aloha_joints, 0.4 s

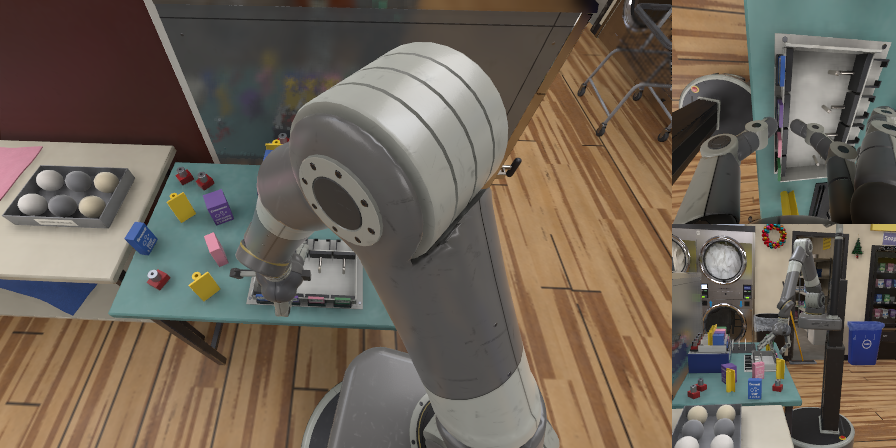R joints -61 26 2 129 -25 24 63, 277 372 948, 13 4 -99, 97 21 13, 16, tips 0 -21 176, 30 117 164, 0 19 179, -30 116 164. Torso joints 847. Base. Head 15 56. Camera 8 176 1704, 54 15 -83, 27 -96 0
[-1.068, 0.454, 0.040, 2.259, -0.434, 0.413, 1.091, 0.11, 0.000, -0.021, 0.176, 0.030, 0.117, 0.164, 0.000, 0.019, 0.179, -0.030, 0.116, 0.164, 0.847, 0.000, 0.000, 0.000, 0.270, 0.978]

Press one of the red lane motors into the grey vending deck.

[-1.056, 0.430, 0.054, 2.256, -0.429, 0.448, 1.067, 0.11, 0.000, -0.022, 0.176, 0.030, 0.125, 0.157, 0.000, 0.019, 0.179, -0.030, 0.125, 0.157, 0.847, 0.000, 0.000, 0.000, 0.269, 0.977]
